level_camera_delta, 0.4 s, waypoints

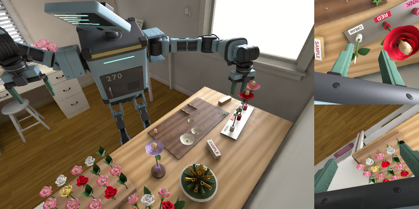R -531 348 533, 0 100 0, 93 0 37, 110. L 385 523 705, 1 100 0, 98 -1 20, 45. Base. Camera 780, -6 63 77, 100 9 0

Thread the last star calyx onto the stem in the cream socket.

R500500500 L501508539500449501500 B500500500
